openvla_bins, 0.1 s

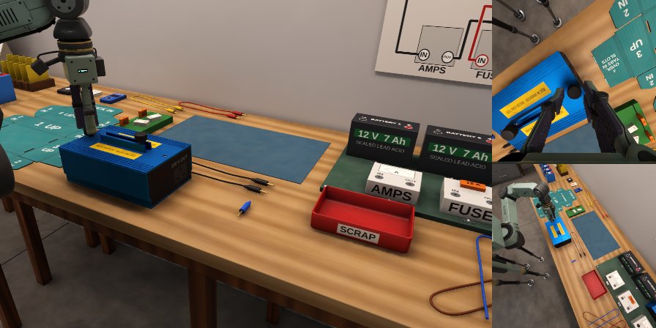R -342 -91 803, -3 89 45, -51 -40 76, 34. Base. Camera 1209, 3 -89 -45

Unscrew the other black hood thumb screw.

128 130 129 128 128 128 0 128 128 128
